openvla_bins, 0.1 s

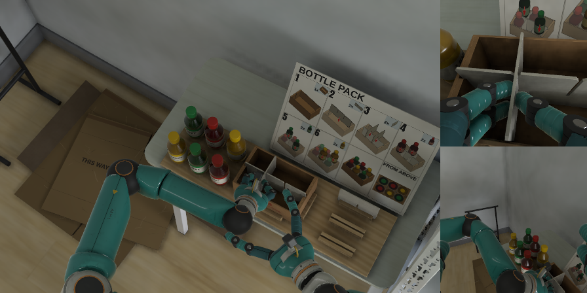R 84 148 1372, -52 -62 59, 82 -55 15, 126, tips 0 -75 146, 12 74 147, -12 74 147. L 111 96 1799, 29 -35 89, 90 41 -14, 0, tips 0 9 145, 12 -7 147, -12 -7 147. Camera 1768, -7 -41 -91

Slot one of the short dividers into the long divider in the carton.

128 128 128 128 128 128 255 128 128 128 128 128 128 128 128 128 128 128 128 128 128 128 7 128 129 128 128 127 128 128 127 128
